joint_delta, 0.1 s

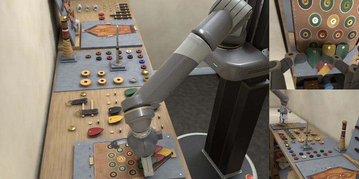R joints -52 61 -33 78 12 74 94, 566 320 44, -18 -10 -98, -21 -97 13, 34, tips 0 -30 158, 30 116 164, 0 27 160, -30 115 164. Torso joints 829. Base. Camera 864 953 861, -30 -75 -59, -93 36 2

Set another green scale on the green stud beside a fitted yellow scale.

R504509504496506494500497t500500500i500500500m500499499r500501499 B500500500
